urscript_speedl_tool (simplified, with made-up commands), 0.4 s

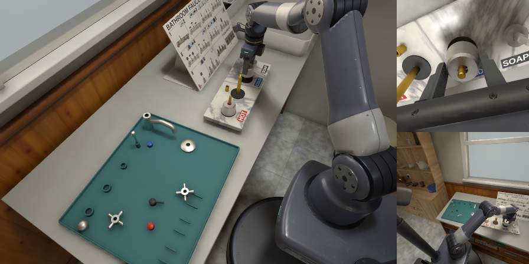R 192 651 803, -1 100 0, 50 1 87, 50. Base. Camera 749, -1 81 59, 100 2 0

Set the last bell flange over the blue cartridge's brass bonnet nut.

speedl(in_tool([-0.001, 0.000, 0.023, 0.00, 0.00, 0.00]), a=5)
rq_move(162)
set_base([0.000, 0.000, 0.000])
